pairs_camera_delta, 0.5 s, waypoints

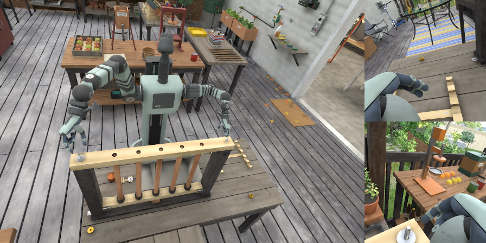R -393 93 736, 26 91 31, -69 40 -60, 23, tips 12 15 104, 12 65 105, 5 36 59, -8 34 53. L 277 90 1426, -51 80 32, -64 -60 49, 74, tips 13 4 105, 20 -82 105, 5 -83 105, -8 -34 56. Base. Camera 1814, 15 -72 -68

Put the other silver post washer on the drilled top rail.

R: position x=-10 y=-46 z=+26 rotation rx=-0.2 ry=+0.0 rz=+0.0 grip=+5 thumb thumb_x=+0 thumb_y=-3 thumb_z=+0 index index_x=+0 index_y=+2 index_z=+0 middle middle_x=+0 middle_y=+0 middle_z=+3 ring ring_x=+0 ring_y=-1 ring_z=+3 | L: position x=+0 y=-1 z=+0 grip=+1 thumb thumb_x=+0 thumb_y=+0 thumb_z=+0 index index_x=+0 index_y=-1 index_z=+0 middle middle_x=+0 middle_y=+0 middle_z=+0 ring ring_x=+0 ring_y=+0 ring_z=+0
